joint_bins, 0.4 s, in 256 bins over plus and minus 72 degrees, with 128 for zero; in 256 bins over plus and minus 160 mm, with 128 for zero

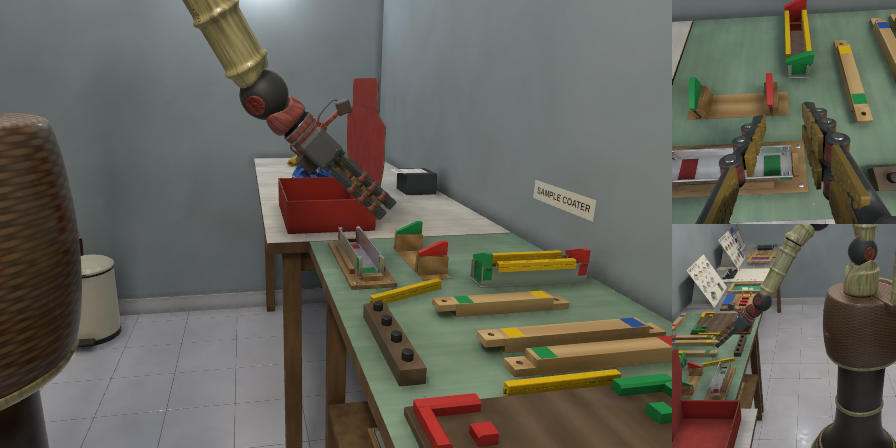R joints 0 -1 95 53 53 -21 145, 695 -83 163, 67 -29 -68, -40 -92 0, 40. Torso joints 406. Base. Camera 135 -795 374, 53 80 -27, 84 -55 1

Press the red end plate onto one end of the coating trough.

124 137 127 120 129 123 130 77 128 128 128 128
